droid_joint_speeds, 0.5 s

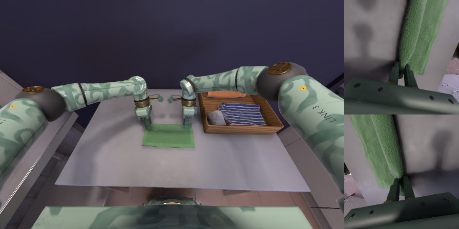R joints 97 8 -124 65 -80 86 -70, 478 -71 829, -38 3 -93, 93 0 -38, 12. L joints 85 24 -100 73 134 -96 -14, 475 117 829, -37 -15 -92, -93 0 37, 14. Torso joints 309. Base. Head 0 52. Camera 153 0 1337, 62 0 -79, 0 -100 0

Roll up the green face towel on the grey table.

[0.23, 0.16, -0.06, 0.65, -0.46, -0.64, 0.90, 0.91, 0.05, 0.23, 0.02, 0.58, -0.80, 0.46, 0.23, 0.90, 0.000, 0.000, 0.000, 0.000, 0.00, 0.00]
